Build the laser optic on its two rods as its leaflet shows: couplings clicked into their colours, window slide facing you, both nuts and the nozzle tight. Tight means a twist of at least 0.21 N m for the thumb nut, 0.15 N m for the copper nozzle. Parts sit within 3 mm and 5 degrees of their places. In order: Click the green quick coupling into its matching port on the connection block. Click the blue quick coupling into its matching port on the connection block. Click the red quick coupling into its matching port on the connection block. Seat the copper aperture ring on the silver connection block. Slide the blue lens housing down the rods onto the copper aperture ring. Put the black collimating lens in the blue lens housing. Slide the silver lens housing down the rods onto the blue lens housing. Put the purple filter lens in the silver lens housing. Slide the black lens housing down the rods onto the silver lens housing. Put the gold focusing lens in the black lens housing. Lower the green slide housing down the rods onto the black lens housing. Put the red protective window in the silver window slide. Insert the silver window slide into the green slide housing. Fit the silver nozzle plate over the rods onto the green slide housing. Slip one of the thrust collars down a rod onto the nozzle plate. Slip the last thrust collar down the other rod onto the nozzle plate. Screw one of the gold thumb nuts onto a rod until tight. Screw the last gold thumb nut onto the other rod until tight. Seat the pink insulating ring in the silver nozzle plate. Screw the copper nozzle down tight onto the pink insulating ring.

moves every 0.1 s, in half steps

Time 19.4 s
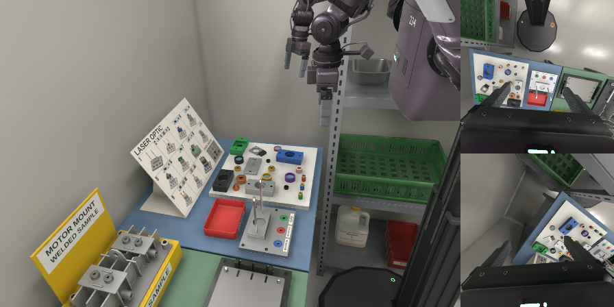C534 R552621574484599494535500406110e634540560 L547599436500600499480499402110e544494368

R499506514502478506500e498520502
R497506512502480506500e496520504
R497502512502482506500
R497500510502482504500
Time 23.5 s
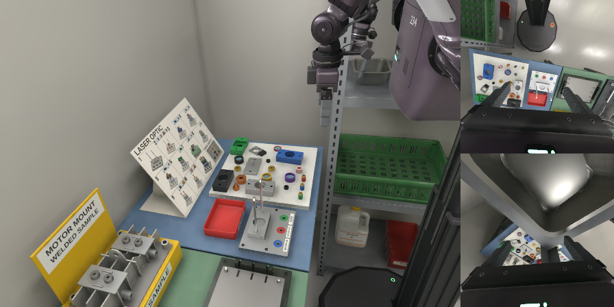C534 R598617548474595483560502420110e681541526 L547599437500600499480499402110e544494369

R488474503504494508500
R469450510507486520500e502494492
R465438512509484523500
R478454507507488514500
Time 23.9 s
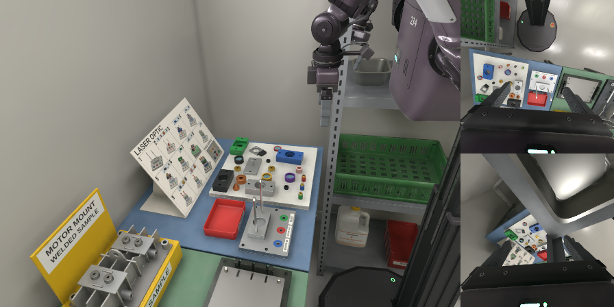C534 R592607550464592485567514427110e682540525 L547599436500600499480499402110e544494368

R492480502504494508500
hold
hold
hold
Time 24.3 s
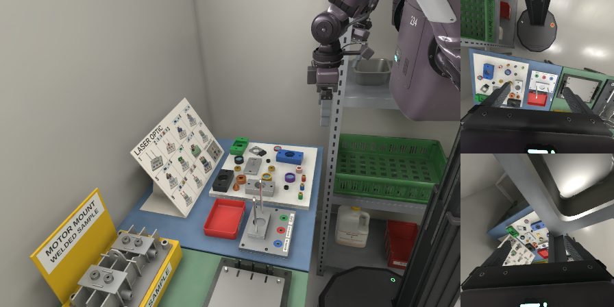C534 R591606551462591485567516428110e682541524 L547599437500600499480499402110e544494368

B499502499
B495508494
R502498494 B489519486
B483530478
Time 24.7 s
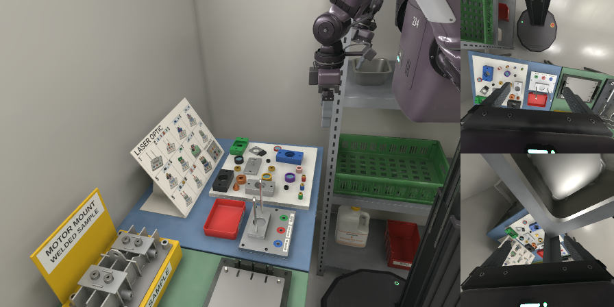C534 R596607547462591485565515426110e686541519 L549599434501600499477499403110e544494365

B479540471
B475548466
B472553463
B470555461
